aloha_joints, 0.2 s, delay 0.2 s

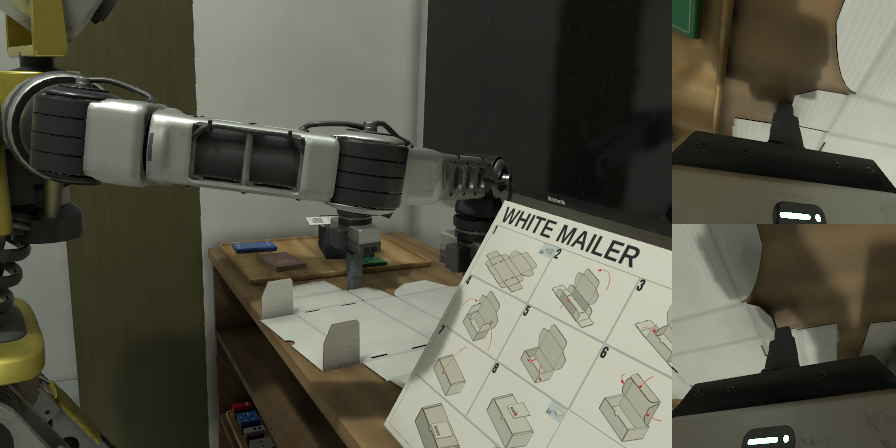R joints 82 33 -91 59 87 -82 28, 571 -253 60, 0 0 -100, -2 -100 0, 0. L joints 75 8 -87 44 79 -81 36, 576 91 12, 0 1 -100, 0 -100 -1, 0. Torso joints 351. Base. Camera -70 -965 414, 48 85 -22, 87 -50 1
[1.316, 0.133, -1.514, 0.762, 1.371, -1.412, 0.636, 0.00, 1.428, 0.568, -1.580, 1.035, 1.514, -1.433, 0.488, 0.00, 0.351, 0.000, 0.000, 0.000]

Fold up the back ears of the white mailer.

[1.315, 0.131, -1.511, 0.771, 1.376, -1.406, 0.634, 0.00, 1.317, 0.526, -1.451, 1.006, 1.644, -1.325, 0.441, 0.00, 0.351, 0.000, 0.000, 0.000]
